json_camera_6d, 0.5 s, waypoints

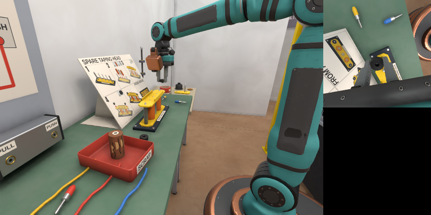R 2 -144 847, 0 94 34, 90 15 -40, 28. Camera 303, 0 -94 -35
{"arm": {"position": [0.002, -0.144, 0.847], "rotation": [0.430, -0.311, 0.848, 0.903, 0.147, -0.404], "gripper": 0.028}}

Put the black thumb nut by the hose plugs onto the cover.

{"arm": {"position": [-0.010, -0.112, 0.806], "rotation": [-0.174, -0.342, 0.923, 0.985, -0.064, 0.162], "gripper": 0.000}}
